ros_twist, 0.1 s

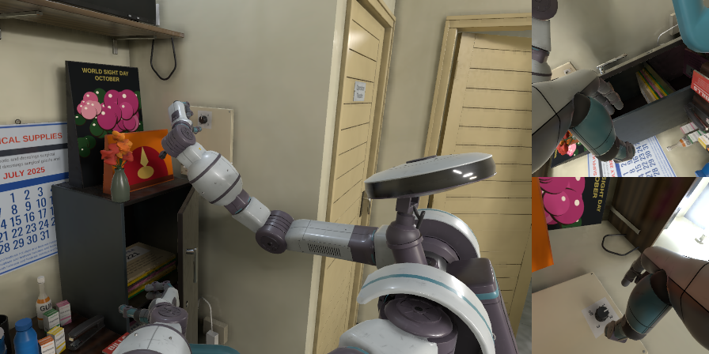R 944 -286 1560, 17 -98 -12, 58 0 82, 52, tips 21 8 153, 21 108 155, 9 54 93. L 749 177 1093, 98 0 -20, 0 100 1, 70, tips 21 -13 153, 30 -103 155, 6 -103 154. Camera 64 792 1678, 44 -86 -24, -88 -47 5

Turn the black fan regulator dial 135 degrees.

right_twist: {linear: {x: 0.000, y: 0.000, z: 0.000}, angular: {x: 0.00, y: 0.00, z: 0.00}}
right_gripper: {position: 0.052}
right_thumb: {thumb_x: 0.000, thumb_y: 0.000, thumb_z: 0.000}
right_index: {index_x: 0.000, index_y: 0.000, index_z: 0.000}
right_middle: {middle_x: 0.000, middle_y: 0.000, middle_z: 0.000}
left_twist: {linear: {x: 0.000, y: 0.000, z: 0.000}, angular: {x: 0.00, y: 0.00, z: 0.00}}
left_gripper: {position: 0.071}
left_thumb: {thumb_x: 0.000, thumb_y: 0.000, thumb_z: 0.000}
left_index: {index_x: 0.000, index_y: 0.000, index_z: 0.000}
left_middle: {middle_x: 0.000, middle_y: 0.000, middle_z: 0.000}
